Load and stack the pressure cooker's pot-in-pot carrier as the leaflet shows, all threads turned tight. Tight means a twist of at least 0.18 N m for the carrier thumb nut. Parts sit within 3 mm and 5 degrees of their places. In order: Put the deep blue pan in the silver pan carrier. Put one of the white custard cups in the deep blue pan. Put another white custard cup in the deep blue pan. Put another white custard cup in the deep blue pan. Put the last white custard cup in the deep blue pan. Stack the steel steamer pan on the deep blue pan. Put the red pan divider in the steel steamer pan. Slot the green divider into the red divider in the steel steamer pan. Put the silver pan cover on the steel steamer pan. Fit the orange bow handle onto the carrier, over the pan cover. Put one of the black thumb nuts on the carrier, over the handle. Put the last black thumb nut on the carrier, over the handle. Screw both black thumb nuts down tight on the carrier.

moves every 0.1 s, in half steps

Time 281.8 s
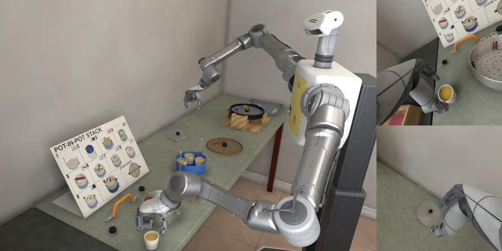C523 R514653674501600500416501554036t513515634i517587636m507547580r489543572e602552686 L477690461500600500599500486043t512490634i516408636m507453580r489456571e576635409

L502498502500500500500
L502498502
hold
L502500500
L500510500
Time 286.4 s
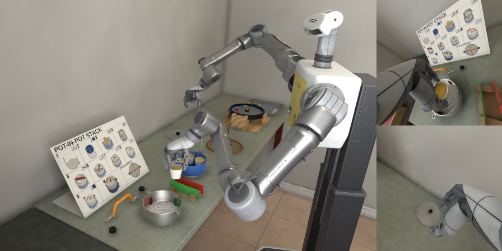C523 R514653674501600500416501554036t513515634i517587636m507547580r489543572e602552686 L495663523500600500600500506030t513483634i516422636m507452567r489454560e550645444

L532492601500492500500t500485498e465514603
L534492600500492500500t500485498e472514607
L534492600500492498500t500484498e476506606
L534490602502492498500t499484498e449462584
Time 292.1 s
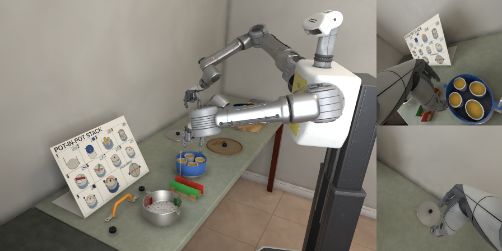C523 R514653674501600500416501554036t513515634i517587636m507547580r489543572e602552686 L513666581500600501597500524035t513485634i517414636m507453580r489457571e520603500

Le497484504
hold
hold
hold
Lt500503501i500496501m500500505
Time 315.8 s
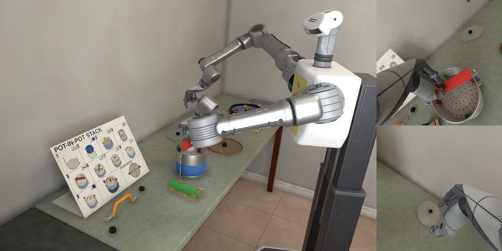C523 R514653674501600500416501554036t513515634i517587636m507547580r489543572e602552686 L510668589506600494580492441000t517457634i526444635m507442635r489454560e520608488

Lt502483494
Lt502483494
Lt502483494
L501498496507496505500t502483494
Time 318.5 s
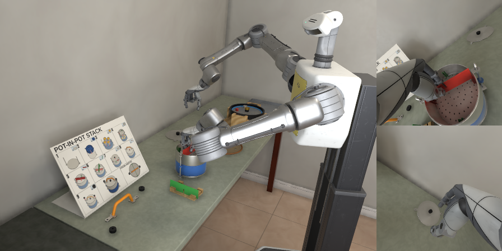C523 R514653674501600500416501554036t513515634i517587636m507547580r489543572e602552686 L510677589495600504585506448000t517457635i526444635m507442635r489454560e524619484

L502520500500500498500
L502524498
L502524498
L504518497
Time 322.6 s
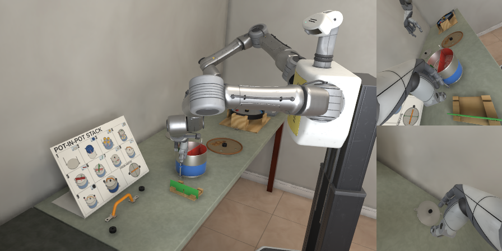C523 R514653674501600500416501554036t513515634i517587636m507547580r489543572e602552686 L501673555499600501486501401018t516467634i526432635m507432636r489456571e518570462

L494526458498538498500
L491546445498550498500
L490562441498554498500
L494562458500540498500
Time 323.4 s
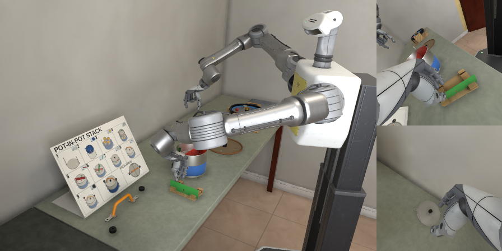C523 R514653674501600500416501554036t513515634i517587636m507547580r489543572e602552686 L499688543501600500447501415018t516467634i526432635m507432636r489456571e520595457

hold
L502500498
hold
L502500500
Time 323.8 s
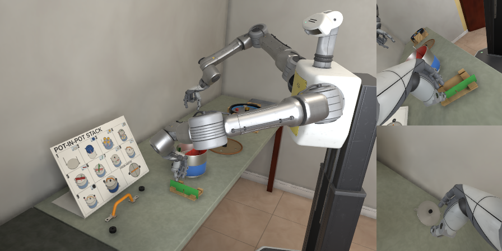C523 R514653674501600500416501554036t513515634i517587636m507547580r489543572e602552686 L499688543501600500447501415018t516467634i526432635m507432636r489456571e520595457

L500500500
hold
hold
L504500497
L506510497500502502500
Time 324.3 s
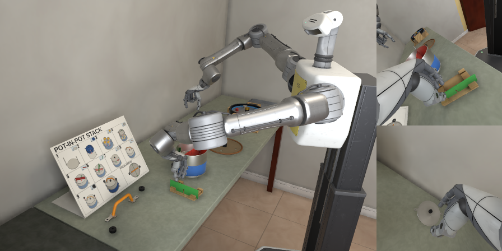C523 R514653674501600500416501554036t513515634i517587636m507547580r489543572e602552686 L499689543501600500447501415018t516467634i526432635m507432636r489456571e520595457

L508520497
L506528499500502502500
L504530499
L504530499
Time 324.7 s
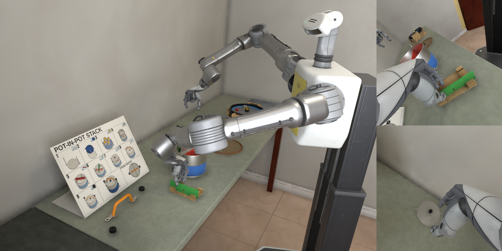C523 R514653674501600500416501554036t513515634i517587636m507547580r489543572e602552686 L499694543500600500446500416018t516467634i526432635m507432636r489456571e521599458

L502530498
L502524498
L504518497e500512512
L502508498
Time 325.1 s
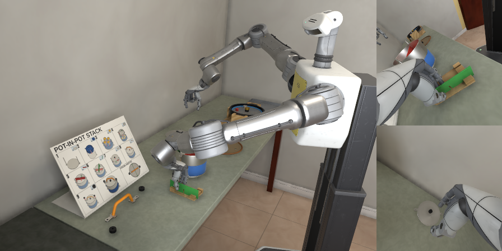C523 R514653674501600500416501554036t513515634i517587636m507547580r489543572e602552686 L499700543500600500446500416018t516467634i526432635m507432636r489456571e521603460

hold
hold
Lt501496500i500503500m500504500
Lt501495500i500505500m500505500
Lt501495500m500506500
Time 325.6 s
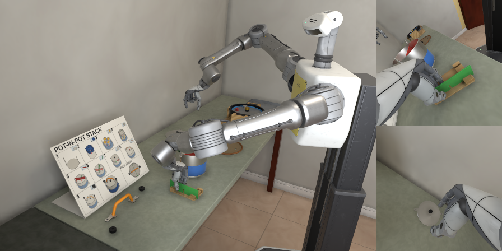C523 R514653674501600500416501554036t513515634i517587636m507547580r489543572e602552686 L499700543500600500446500416012t516464634i526435635m507436636r489456571e521603460

Lt501496500i500505500m500506500
Lt501496500i500505500m500506500
Lt501496500i500505500m500506500
Lt501496500i500505500
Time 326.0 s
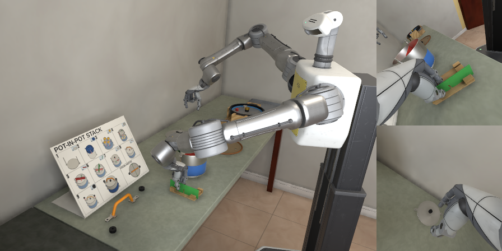C523 R514653674501600500416501554036t513515634i517587636m507547580r489543572e602552686 L499700543500600500446500416002t517459635i526441636m507442636r489456571e521603460

Lt500498499i500501499m500502498
Lt501491497i499503498m500505497r500500498
Lt502485494i498505497m499507495r500500497
Lt502483494i498507498m499508496r500500497
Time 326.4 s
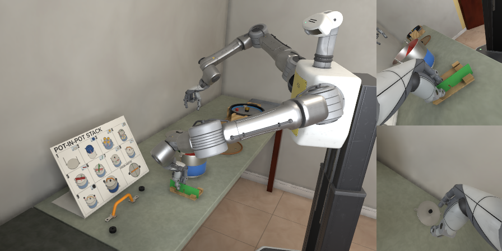C523 R514653674501600500416501554036t513515634i517587636m507547580r489543572e602552686 L499701543500600500446500416000t517458634i525442635m507443635r489456570e521603460

Lt501484494m499508496r500500497
Lt501485494i499507497r500500497
Lt501485494r500500497
Lt501485494r500499497
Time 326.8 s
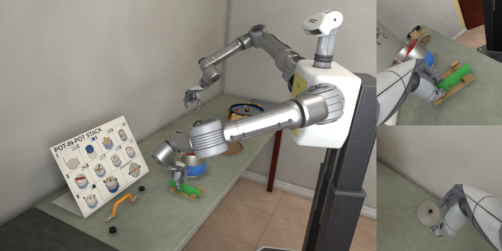C523 R514653674501600500416501554036t513515634i517587636m507547580r489543572e602552686 L499700543500600500446500416000t517457634i526442635m507443635r489456566e521603460

Lt501485494r500499497
Lt501485494r500499497
Lt501485494r500499497
L504496497t501485494
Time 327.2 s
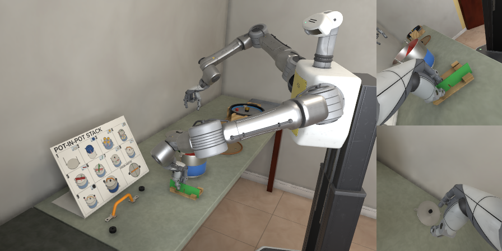C523 R514653674501600500416501554036t513515634i517587636m507547580r489543572e602552686 L499701543500600500446500416000t517457634i526442635m507443635r489455562e521603460

Lt501485494r500499498
L502498498t501485495r500499499
Lt501485495
L502496498t500485495
L502480498t500485494
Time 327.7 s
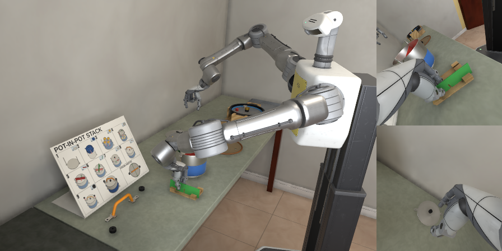C523 R514653674501600500416501554036t513515634i517587636m507547580r489543572e602552686 L499700543500600500446500416000t517457634i526442635m507443635r489454560e521603460

L502462498t500485494
L502438500t500485494
L502416502t500485494e493448491
L504404512t500485494e492440497
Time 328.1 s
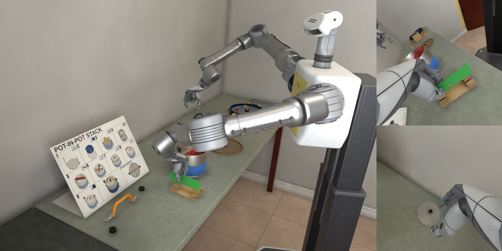C523 R514653674501600500416501554036t513515634i517587636m507547580r489543572e602552686 L499688543499600500446500416000t517457634i526442635m507443635r489454560e520594457

L505402526502502498500t500485494e493444505
L510408545502504498500t500485494
L512418561502504498500t500485494
L514436577502504498500t500485495
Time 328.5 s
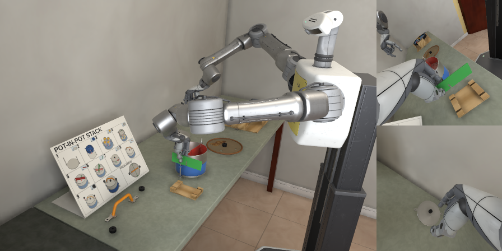C523 R514653674501600500416501554036t513515634i517587636m507547580r489543572e602552686 L501669553500600501444501417000t517457634i526442635m507443635r489454560e518583460

L514450589504504497500t500485495e486488575
L517466597504506497500t500485494e487498586
L517478599504506497500t500485494e492506588
L517488601504506499500t500485494e496516591
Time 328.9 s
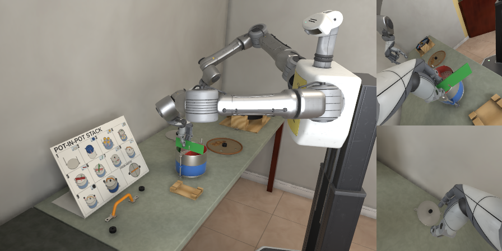C523 R514654674501600500416501554036t513515634i517587636m507547580r489543572e602552686 L504661574503600503441504419000t517457634i526442635m507443635r489454560e516582477

L517496599504506499500t500485494e502522593
L518514588504504499500t500485494i498506498e506534590
L514528575504504499500t500485494e511540581
L508538545t500485494e511540555
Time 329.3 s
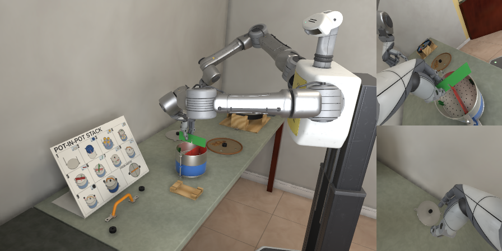C523 R514654674501600500416501554036t513515634i517587636m507547580r489543572e602552686 L508664594504600505438506422000t517457634i525442635m507444635r489454560e517587496

L504534516t499486494i499508497
L502522500t499486495
Lt499485494
L504500497t499485495i498507498
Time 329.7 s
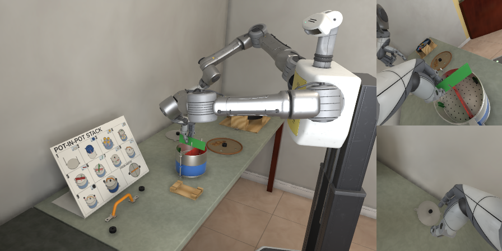C523 R514653674501600500416501554036t513515634i517587636m507547580r489543572e602552686 L508669596504600505438506422000t517457634i526442635m507444635r489454560e518591499

Lt499485495
L502498498t499485494
Lt499485494
L499498496500502498500t499485494
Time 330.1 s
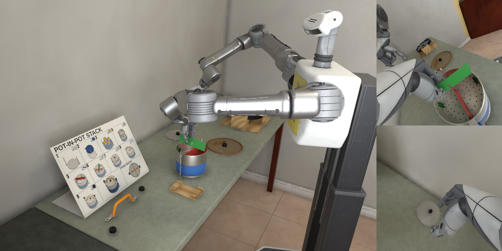C523 R514653674501600500416501554036t513515634i517587636m507547580r489543572e602552686 L508669596504600505438506422000t517457634i525442635m507444635r489454560e518591499

L499502496501504492500t499485495
L500506498501504492500t499485495
L500510498t499485495
L504512497500502498500t499485494
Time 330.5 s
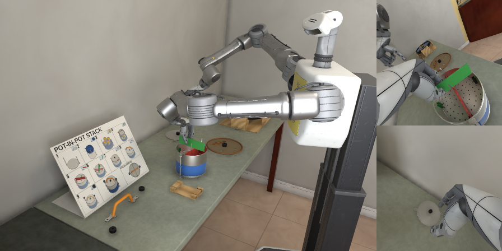C523 R514653674501600500416501554036t513515634i517587636m507547580r489543572e602552686 L507670596508600505436509423000t517457634i525442636m507444635r489454560e519595501

L503516496t499485494
L504520497t499485494
L502520498t499485494i499507497
L502514498t499485494
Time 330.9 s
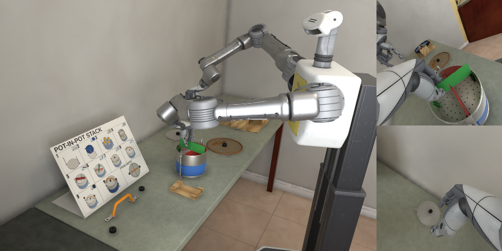C523 R514653674501600500416501554036t513515634i517587636m507547580r489543572e602552686 L507675596509599505436510424000t517457634i526442635m507444635r489454560e520598502

L502506498t499485494
Lt499485494
Lt499485494m499507497
Lt499485494
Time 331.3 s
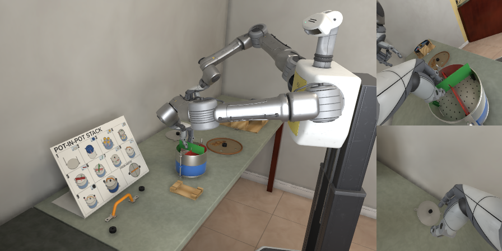C523 R514653674501600500416501554036t513515634i517587636m507547580r489543572e602552686 L507676596509599505436510424000t517457634i526443635m507444635r489454560e520599502

L504498497500498502500t498485494
L504500497502496502500t498485494
L504500497t498485494
L504504497t498485494
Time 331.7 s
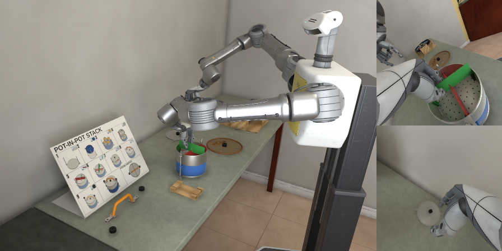C523 R514653674501600500416501554036t513515634i517587636m507547580r489543572e602552686 L508676596508599506437510423000t517457634i526443635m506444635r489454560e520599501

L502506498t498485494
L502506498t498485494
L502502498t498485494
Lt498485494
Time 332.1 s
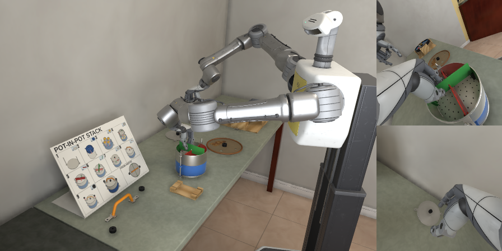C523 R514653674501600500416501554036t513515634i517587636m507547580r489543572e602552686 L507678596508599506437510423000t517457634i526443635m506444635r489454560e520600501

Lt498485494
L504498497t498485494
Lt498485494
Lt498485494
L502498498t498485494e502498512
L502508498t498485494
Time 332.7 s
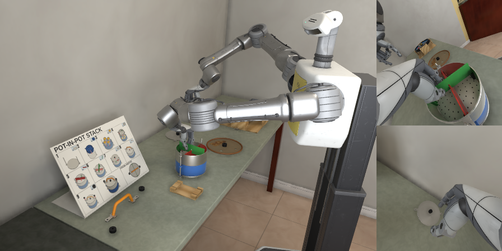C523 R514653674501600500416501554036t513515634i517587636m507547580r489543572e602552686 L507678596508599506437510423000t517458633i526443635m506444635r489454560e520600502

L501518496502498500500t498485494
L503524496t498485494
L501524496t498485494
L502520498t497485494
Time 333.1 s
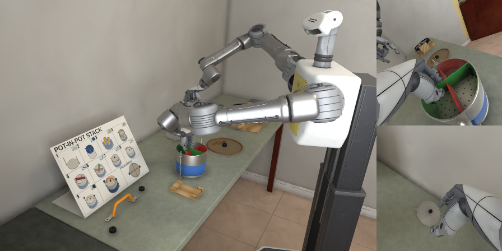C523 R514653674501600500416501554036t513515634i517587636m507547580r489543572e602552686 L507684596508599507438511422000t517458633i526443635m506444635r489454560e521603502

L502512498t497485495
L504504497t497485495
L504500497t497485494
Lt497485494
Lt497485494
Lt498489496i498505498m500505498
Lt499496499i499502499m500502499
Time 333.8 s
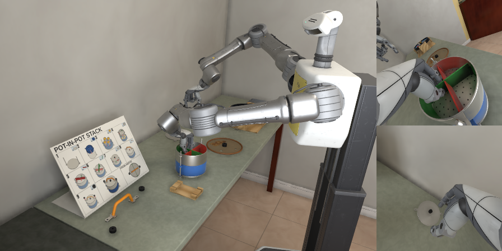C523 R514653674501600500416501554036t513515634i517587636m507547580r489543572e602552686 L508685596508599507438511422000t517458634i526443635m506444635r489454560e521605503

Lt500501500i500499500m500499500
hold
Li501499500m500499500
Lt500501500i500499500m500499500
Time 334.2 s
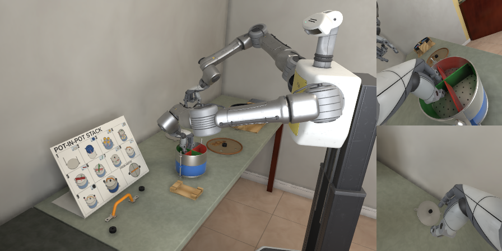C523 R514653674501600500416501554036t513515634i517587636m507547580r489543572e602552686 L508685596508599507438511422002t517459634i526441635m506442636r489454560e521605503

Lt500503500i500497500m500497500
Lt499507500i500493500m500492500r500501503
Lm500492500r500502506
Lt499503500r500503507
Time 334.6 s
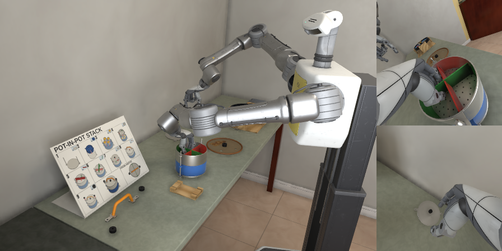C523 R514653674501600500416501554036t513515634i517587636m507547580r489543572e602552686 L508685596508599507438511422015t516466634i526435635m506434635r489455564e521605503

Lr500502507
hold
Lr500500503
Lm501500500
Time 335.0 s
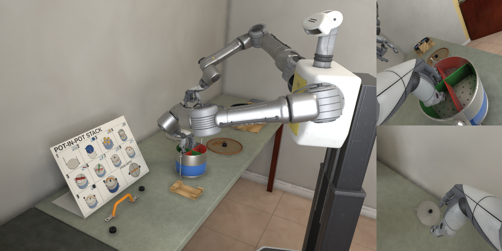C523 R514653674501600500416501554036t513515634i517587636m507547580r489543572e602552686 L508685596508599507438511422016t516466634i526434635m506433635r489457570e521605503

hold
Lr500500501
hold
hold
Ri500501500
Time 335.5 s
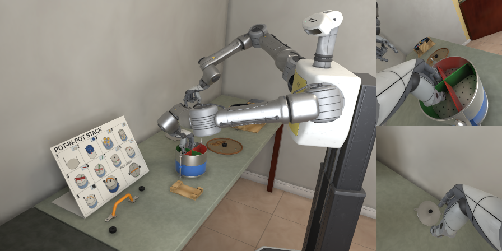C523 R514653674501600500416501554036t513515634i517587636m507547580r489543572e602552686 L508685596508599507438511422016t516466634i526434635m507433635r489457571e521605503

Rt499494501i501508501m499501512
Rt498486501i505513501m499511533
Rt497480500i506521500m499541550
Rt497482498i506517498m501556540
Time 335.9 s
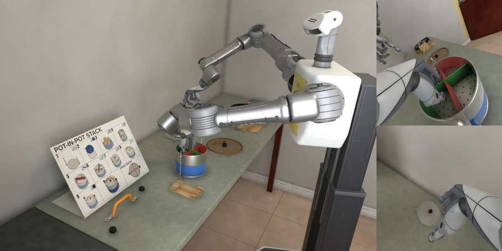C523 R514653674501600500416501554075t510497635i522607636m506571627r489543572e602552686 L508685596508599507438511422016t516466634i526434635m507433635r489457571e521605503

Ri505510498m501547518
Rm501529503
Rm501513500
hold
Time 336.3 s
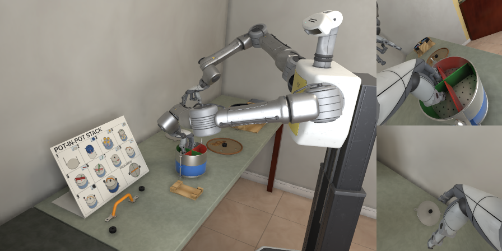C523 R514653674501600500416501554103t509490633i526609636m507611635r489543572e602552686 L508685596508599507438511422016t516466634i526434635m507433635r489457571e521605503

Rm500502500
R500500500t501506501i500500499m500496500 L501486496
R497508504t501509501i500497500m500492500 L499464496
R491516511502502502500t502511500i500494499m500489500 L497438490500498500500e487458490
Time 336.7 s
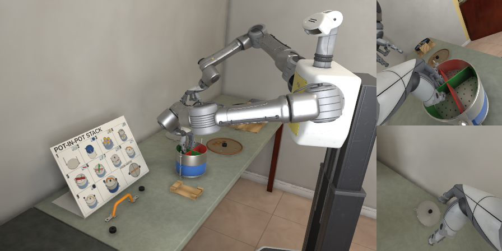C523 R513655675501600500416501554091t510498634i525604637m507606635r489543572e601552686 L507680596508599507438511422016t516466634i526434635m507433635r489457571e521603502

R484522516t502511500i500496498m500489500 L493416479498494500500e482438470
R481528521500504500500t502510500i500497498m500489500 L488414457498484500500i499500500e480434442
R479534525500504500500t502510500i500496499m500490500 L480432428498472498500e483436416
R475538528t502510500i500493500m500490500 L473454405496464499500
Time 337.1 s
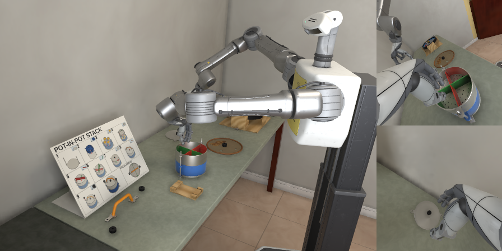C523 R508662681501600500417501556068t512511634i525598635m507592635r489543572e595556685 L503665585507600506451509413016t516466634i525434635m507433635r489457571e516588488

R473540528500504502500t502510500i500490500m500489500 L470468395496460499500
R474540530t502510500i500490500m500489500 L470478393496460499500e505450402
R476540529502504502500t501509500i500489500m500489500 L470484393496458499500e512448410
R478542529502504502500t500502500i500489500m500495500 L468486395494458501500e517446419
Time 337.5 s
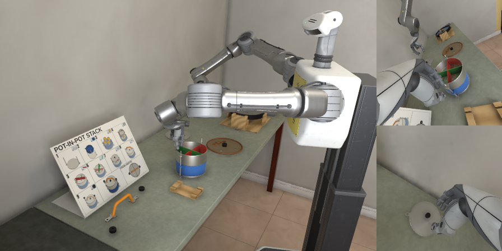C523 R502672687501600500419500558043t514522634i525585635m507579636r489543572e588562683 L496660562505600505480506402016t516466634i525434635m507433635r489457571e517575465

R477544527t500501500i500490500m500497500 L470488395494460501500e521442431
R477544527500504502500t500502500i500495500 L470488393496460501500e524440438
R477544525i500497500 L468486393496458501500
R479546523502502502500m500498500r500500499 L470488393496458501500
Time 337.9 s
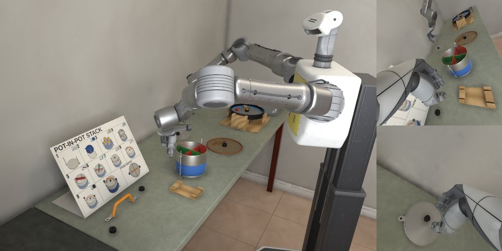C523 R497682694500600500420500560037t514524634i525577635m507577635r489543572e581570681 L488658539504600504511503401016t516466634i525434635m507433635r489457571e523560450

R483548520502502502500t500506499i500496499m500496499r500500497 L470488395496458501500e529430474
R486548516t500499500i500499500m500499500r499500500 L470488395496458503500e525414505
R491544511500502502500t500500501i500501500m500501500r500500501 L470488397494460503500e520402542
R495536507 L470488395494458501500e516414556
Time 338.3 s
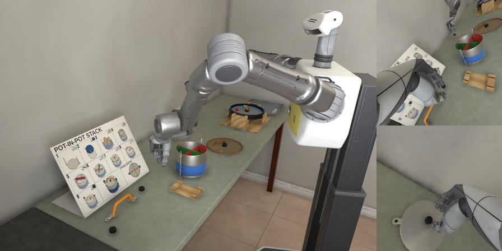C523 R494693697500600500421500561035t514525634i525576635m507576635r489543571e575579678 L481656516502600502541501409016t516466634i525434635m507433635r489457571e529541450

R499526504 L468486395494458503500e515440538
R500514500 L468488399494460503500e513468508
Rt500500499 L474490409496466503500e511486490
L485494435496476501500e505496493
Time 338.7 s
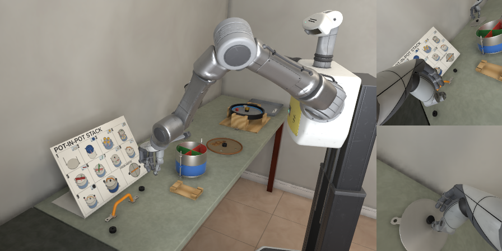C523 R493696697500600500421500561035t514525634i525577635m507576635r489544571e574583677 L474653496500600501565501424016t516466634i525434635m507433635r489457571e533532452

R503496496 L494496473e498502502
Le495504509
L503500504
L502500502500500500500
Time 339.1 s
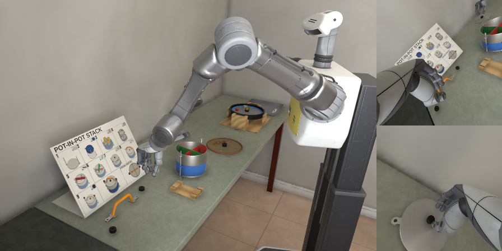C523 R493696698500600500421500561035t514525634i525577635m507576635r489544571e574583677 L474653495500600500567500426016t516466634i525434635m507433635r489457571e534531451

hold
L504500497
hold
hold
R504496497 L504500499
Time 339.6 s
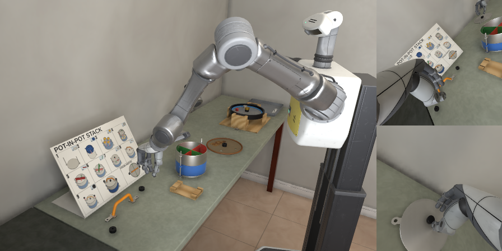C523 R493696697500600500421499561035t514525634i525577635m507576635r489544571e574583677 L474653495500600500567500426016t516466634i525434635m507433635r489457571e534531451

hold
hold
hold
R505508491500504500500
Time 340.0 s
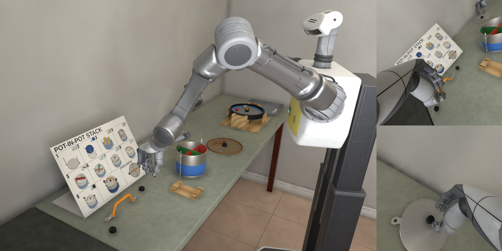C523 R493696697499600500421499562035t514525634i525577635m507576635r489544571e574582677 L474653495500600500567500426016t516466634i525434635m507433635r489457571e534531452

R506520487500508498500
R504528487
R503528494
R503524496
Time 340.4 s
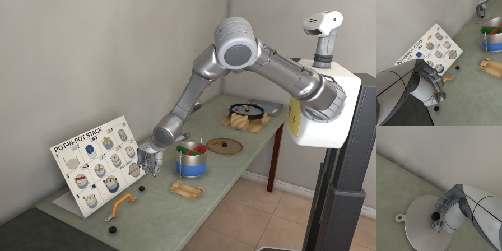C523 R494702696501600500423501564035t514525634i525577635m507576635r489544571e572586676 L474654495500600500567500426016t516466634i525434635m507433635r489457571e534531452

R502516498
R501506496
hold
hold
Ri500499500m500498500
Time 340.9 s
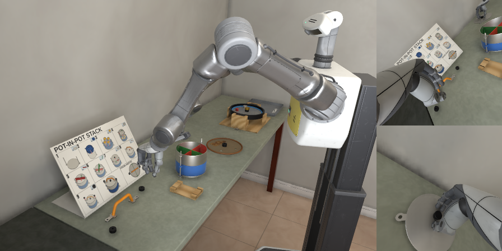C523 R494704696500600500423500564035t514525634i525577635m507576635r489544571e571588675 L474653495500600500567500426016t516466634i525434635m507433635r489457571e534531452

R504498497t501504500i500496500m500495500
Rt501507500i500492500m500492500
Rt502510500i500490500m500490500
Rt502510501i500489500m500495500
